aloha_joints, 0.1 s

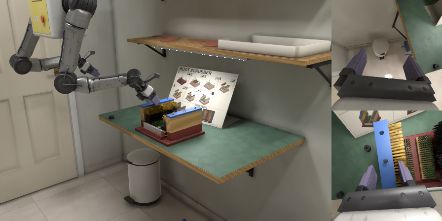R joints -20 -11 28 118 20 -63 146, 330 -337 151, 62 1 -78, 0 -100 0, 54. L joints -33 13 10 126 -143 48 -28, 318 288 205, 72 -26 -65, -34 -94 0, 92. Torso joints 608. Base. Camera -617 -1698 638, 57 76 -31, 79 -61 -3
[-0.578, 0.223, 0.172, 2.200, -2.499, 0.839, -0.488, 0.98, -0.348, -0.200, 0.487, 2.060, 0.357, -1.092, 2.542, 0.57, 0.608, 0.000, 0.000, 0.000]

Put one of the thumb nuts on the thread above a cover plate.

[-0.579, 0.222, 0.171, 2.198, -2.499, 0.836, -0.490, 0.98, -0.373, -0.198, 0.486, 2.120, 0.361, -1.127, 2.560, 0.57, 0.609, 0.000, 0.000, 0.000]
